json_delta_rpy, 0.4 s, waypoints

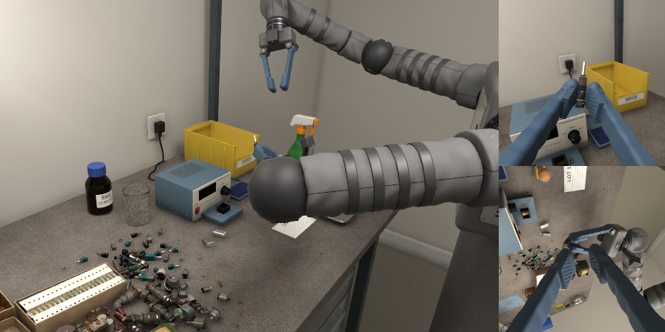R 598 -161 364, -30 51 -81, -95 -6 31, 18. L 571 -16 221, 85 -52 5, -49 -83 -25, 9. Camera 177 941 642, 37 -83 -41, -90 -43 6

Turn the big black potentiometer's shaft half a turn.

{"right": {"position": {"x": 13.0, "y": -2.6, "z": -0.5}, "rotation": {"roll": -5.2, "pitch": 10.8, "yaw": -15.9}}, "left": {"position": {"x": -19.5, "y": -49.2, "z": 21.2}, "rotation": {"roll": 1.1, "pitch": -7.5, "yaw": -6.7}, "grip": 0.00}}
